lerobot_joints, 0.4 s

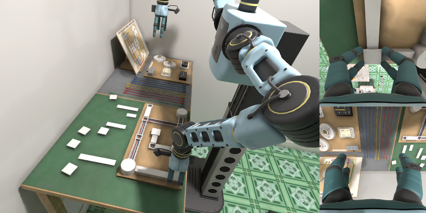R joints -18 128 26 121 -56 75 131, 391 -264 360, 0 0 -100, 0 100 0, 112, tips 19 -66 131, 19 66 131, -19 66 131, -19 -66 131. L joints 49 101 -107 131 -131 44 -45, 198 380 40, 0 0 -100, -2 -100 0, 39, tips 19 26 130, 19 -29 131, -19 -28 131, -19 28 131. Torso joints 812. Base. Camera 261 776 658, 6 -79 -62, -98 -15 10
{"right_j1.pos": -17.7, "right_j2.pos": 128.5, "right_j3.pos": 26.1, "right_j4.pos": 120.8, "right_j5.pos": -56.2, "right_j6.pos": 75.1, "right_j7.pos": 131.2, "right_grip.pos": 100, "right_thumb_x.pos": 18.6, "right_thumb_y.pos": -65.9, "right_thumb_z.pos": 131.2, "right_index_x.pos": 18.6, "right_index_y.pos": 65.7, "right_index_z.pos": 131.2, "right_middle_x.pos": -18.6, "right_middle_y.pos": 65.7, "right_middle_z.pos": 131.2, "right_ring_x.pos": -18.6, "right_ring_y.pos": -65.7, "right_ring_z.pos": 131.2, "left_j1.pos": 48.6, "left_j2.pos": 101.0, "left_j3.pos": -106.9, "left_j4.pos": 131.0, "left_j5.pos": -130.6, "left_j6.pos": 44.2, "left_j7.pos": -44.9, "left_grip.pos": 35, "left_thumb_x.pos": 19.0, "left_thumb_y.pos": 26.4, "left_thumb_z.pos": 130.3, "left_index_x.pos": 18.6, "left_index_y.pos": -28.8, "left_index_z.pos": 131.2, "left_middle_x.pos": -18.6, "left_middle_y.pos": -28.2, "left_middle_z.pos": 130.8, "left_ring_x.pos": -18.6, "left_ring_y.pos": 27.7, "left_ring_z.pos": 131.0, "t1.pos": 811.9, "forward.pos": 0.0, "left.pos": 0.0, "turn_left.pos": 0.0}

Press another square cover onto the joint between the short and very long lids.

{"right_j1.pos": -17.7, "right_j2.pos": 128.5, "right_j3.pos": 26.1, "right_j4.pos": 120.8, "right_j5.pos": -56.2, "right_j6.pos": 75.1, "right_j7.pos": 131.2, "right_grip.pos": 100, "right_thumb_x.pos": 18.6, "right_thumb_y.pos": -65.8, "right_thumb_z.pos": 131.2, "right_index_x.pos": 18.6, "right_index_y.pos": 65.7, "right_index_z.pos": 131.2, "right_middle_x.pos": -18.6, "right_middle_y.pos": 65.7, "right_middle_z.pos": 131.2, "right_ring_x.pos": -18.6, "right_ring_y.pos": -65.7, "right_ring_z.pos": 131.2, "left_j1.pos": 48.9, "left_j2.pos": 104.1, "left_j3.pos": -105.0, "left_j4.pos": 133.8, "left_j5.pos": -128.1, "left_j6.pos": 45.9, "left_j7.pos": -47.2, "left_grip.pos": 31, "left_thumb_x.pos": 19.0, "left_thumb_y.pos": 26.5, "left_thumb_z.pos": 130.5, "left_index_x.pos": 18.6, "left_index_y.pos": -26.5, "left_index_z.pos": 131.1, "left_middle_x.pos": -18.6, "left_middle_y.pos": -26.1, "left_middle_z.pos": 130.8, "left_ring_x.pos": -18.6, "left_ring_y.pos": 25.3, "left_ring_z.pos": 131.0, "t1.pos": 812.0, "forward.pos": -0.1, "left.pos": 0.1, "turn_left.pos": 0.0}
